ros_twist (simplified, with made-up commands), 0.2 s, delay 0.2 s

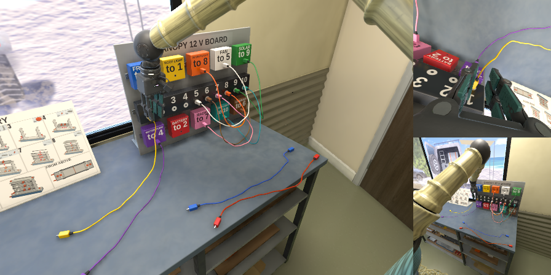R 892 -154 1090, 17 1 -99, -4 100 0, 26. Camera 231 162 1439, 64 -54 -55, -66 -75 -3

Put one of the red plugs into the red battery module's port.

twist: {linear: {x: -0.235, y: 0.020, z: 0.046}, angular: {x: -0.02, y: 0.00, z: 1.04}}
gripper: {position: 0.026}
